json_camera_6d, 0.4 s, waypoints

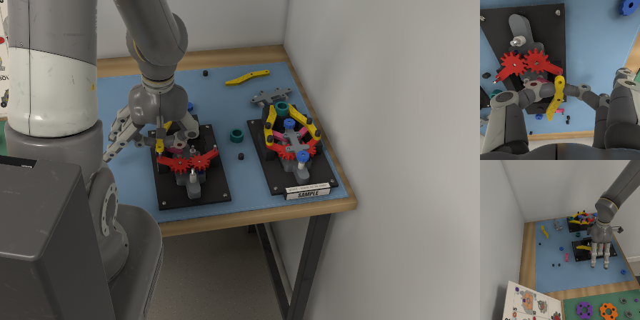R -169 -31 1127, -10 63 77, -99 1 -14, 10, tips 0 -19 157, 30 108 171, 0 14 159, -30 95 176. Base. Camera 1658, 5 -70 -71
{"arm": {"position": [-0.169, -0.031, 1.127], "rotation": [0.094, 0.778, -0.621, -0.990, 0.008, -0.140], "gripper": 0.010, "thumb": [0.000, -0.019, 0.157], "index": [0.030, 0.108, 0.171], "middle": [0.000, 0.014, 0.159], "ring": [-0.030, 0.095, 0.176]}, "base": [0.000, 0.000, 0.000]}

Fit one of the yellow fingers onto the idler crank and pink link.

{"arm": {"position": [-0.170, -0.022, 1.137], "rotation": [0.097, 0.807, -0.583, -0.988, 0.006, -0.156], "gripper": 0.000, "thumb": [0.000, -0.010, 0.152], "index": [0.030, 0.108, 0.170], "middle": [0.000, -0.002, 0.151], "ring": [-0.030, 0.096, 0.176]}, "base": [0.000, 0.000, 0.000]}
